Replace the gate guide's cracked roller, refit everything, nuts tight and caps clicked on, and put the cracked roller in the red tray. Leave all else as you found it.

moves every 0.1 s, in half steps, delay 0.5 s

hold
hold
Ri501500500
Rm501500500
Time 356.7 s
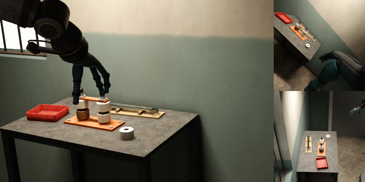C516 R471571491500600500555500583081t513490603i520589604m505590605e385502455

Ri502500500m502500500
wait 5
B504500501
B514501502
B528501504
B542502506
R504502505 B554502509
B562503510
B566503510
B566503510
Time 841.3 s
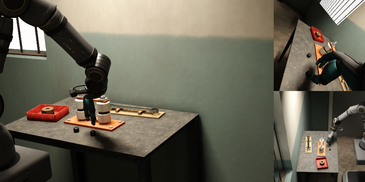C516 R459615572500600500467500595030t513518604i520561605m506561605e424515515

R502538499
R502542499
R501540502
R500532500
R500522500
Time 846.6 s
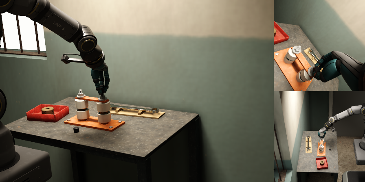C516 R466598592500600500535500593011t512527604i520552605m506551605e415512516

Rt500499500i500499500m500499500
Ri500501500m500501500
Rt500498500i500502500m500502500
Rt500498500i500502500
Rt500497500i500503500m500503500
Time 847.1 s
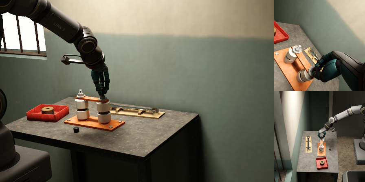C516 R467599592500600500535500593011t512528604i520552605m506551605e415512516

Rt500495500i500505499m500505499
Ri500504499m500505499
Ri500502500m500503500
Rt501498500
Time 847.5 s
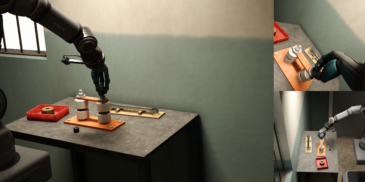C516 R466599592500600500535500594014t512527604i520554606m506553606e415512516

hold
hold
R503494500
R502482499
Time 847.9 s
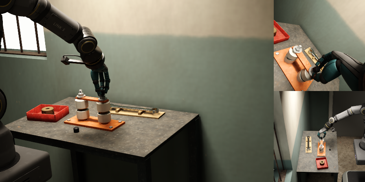C516 R466599592500600500535500594023t512522604i520558605m506558605e415512516

R502474493
R501472482
R502482476
R504494475
R501506482
R501512487
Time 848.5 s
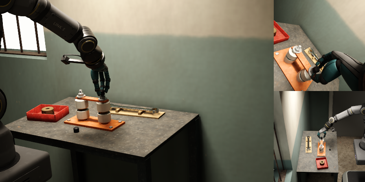C516 R466597592500600500535500594025t513521604i520558605m506559605e414512515

R498516491
R498522491
R498524491
R498526491
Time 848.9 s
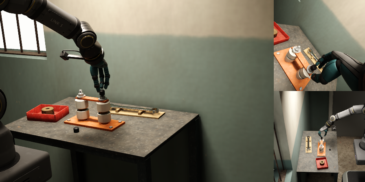C516 R467594589500600500535500594025t513521604i520558605m506559605e412511513

hold
R499524496i499496500
R500520500i499494500
R501514502
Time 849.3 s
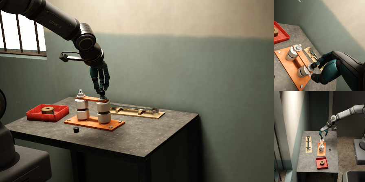C516 R467595587500600501536499593026t513521604i520560605m506559605e412511512

R501506504i499493500
R502496506
R502490516i499494500
R502492530
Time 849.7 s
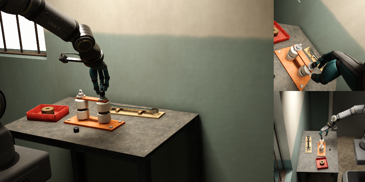C516 R466595587501600503536497593027t513521604i521562605m506559605e412511512

R500500534i500500499
R503514528i501503500
R501526514
R502530506
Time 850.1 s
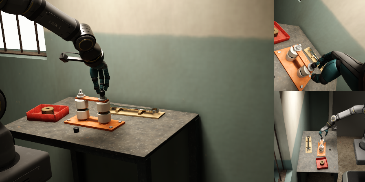C516 R467595587500600501536499593026t513521604i520559606m506559605e412511512

R501526502
Ri500501500
hold
hold
